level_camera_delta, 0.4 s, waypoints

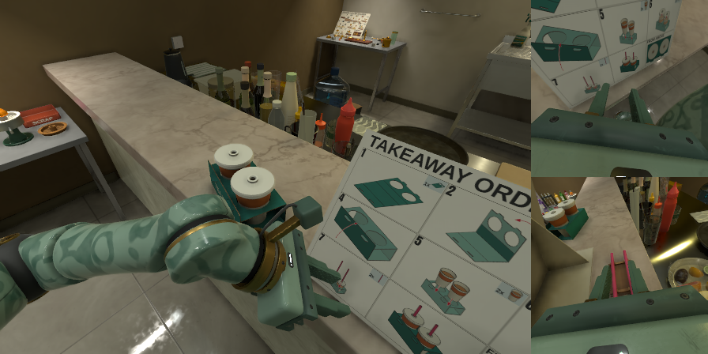R 450 337 319, -62 44 65, 72 -3 70, 30. L 95 344 163, 77 64 4, 4 1 -100, 36. Base. Head 0 40. Camera 470, 0 64 77, 100 0 0

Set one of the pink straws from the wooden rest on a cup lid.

R483603539499499502500 L500500500 B500500500
